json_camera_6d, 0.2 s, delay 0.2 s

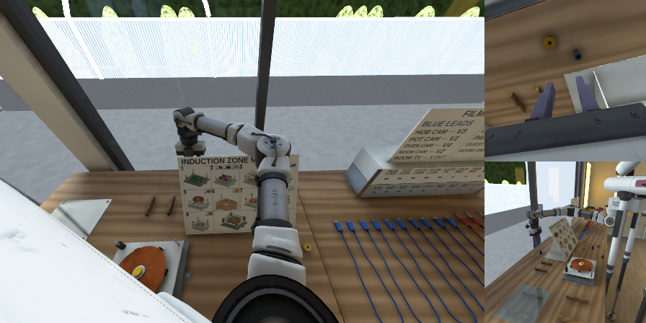R -211 25 717, 0 84 54, 100 -1 1, 36. Base. Camera 628, 0 -73 -68
{"arm": {"position": [-0.211, 0.025, 0.717], "rotation": [-0.010, -0.535, 0.845, 1.000, -0.005, 0.009], "gripper": 0.036}, "base": [0.000, 0.000, 0.000]}

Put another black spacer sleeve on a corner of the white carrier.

{"arm": {"position": [-0.184, 0.029, 0.721], "rotation": [-0.043, -0.539, 0.841, 0.999, -0.031, 0.032], "gripper": 0.036}, "base": [0.000, 0.000, 0.000]}
